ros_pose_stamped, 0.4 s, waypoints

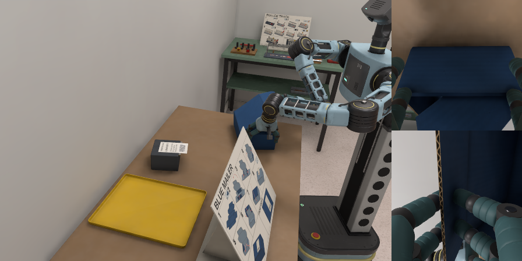R 453 46 188, 100 -2 6, 6 -1 -100, 0, tips 19 -10 132, 19 3 129, -19 3 129, -19 -10 132. L 526 158 82, -1 -43 -90, 100 -2 0, 104, tips 19 60 131, 19 -60 131, -19 -59 132, -19 64 130. Base. Camera 865 1384 795, -4 -87 -49, -100 2 4
right_pose: {position: {x: 0.4532, y: 0.0462, z: 0.1875}, orientation: {x: -0.481, y: 0.487, z: -0.522, w: 0.508}}
right_gripper: {position: 0.0000}
right_thumb: {thumb_x: 0.0188, thumb_y: -0.0099, thumb_z: 0.1318}
right_index: {index_x: 0.0186, index_y: 0.0033, index_z: 0.1290}
right_middle: {middle_x: -0.0186, middle_y: 0.0031, middle_z: 0.1291}
right_ring: {ring_x: -0.0186, ring_y: -0.0101, ring_z: 0.1320}
left_pose: {position: {x: 0.5261, y: 0.1575, z: 0.0822}, orientation: {x: 0.695, y: 0.684, z: -0.160, w: 0.155}}
left_gripper: {position: 0.1038}
left_thumb: {thumb_x: 0.0188, thumb_y: 0.0600, thumb_z: 0.1312}
left_index: {index_x: 0.0186, index_y: -0.0600, index_z: 0.1312}
left_middle: {middle_x: -0.0186, middle_y: -0.0590, middle_z: 0.1320}
left_ring: {ring_x: -0.0186, ring_y: 0.0643, ring_z: 0.1305}
base: {forward: 0.0000, left: 0.0000, turn_left: 0.000}

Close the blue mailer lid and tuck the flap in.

right_pose: {position: {x: 0.4712, y: 0.0478, z: 0.1620}, orientation: {x: -0.473, y: 0.483, z: -0.527, w: 0.515}}
right_thumb: {thumb_x: 0.0187, thumb_y: 0.0072, thumb_z: 0.1248}
right_index: {index_x: 0.0186, index_y: -0.0126, index_z: 0.1202}
right_middle: {middle_x: -0.0186, middle_y: -0.0140, middle_z: 0.1200}
right_ring: {ring_x: -0.0186, ring_y: 0.0110, ring_z: 0.1210}
left_pose: {position: {x: 0.5266, y: 0.1559, z: 0.0720}, orientation: {x: 0.698, y: 0.684, z: -0.152, w: 0.151}}
left_gripper: {position: 0.1043}
left_thumb: {thumb_x: 0.0187, thumb_y: 0.0601, thumb_z: 0.1311}
left_index: {index_x: 0.0186, index_y: -0.0602, index_z: 0.1314}
left_middle: {middle_x: -0.0186, middle_y: -0.0562, middle_z: 0.1329}
left_ring: {ring_x: -0.0186, ring_y: 0.0546, ring_z: 0.1329}
base: {forward: 0.0001, left: 0.0001, turn_left: 0.000}
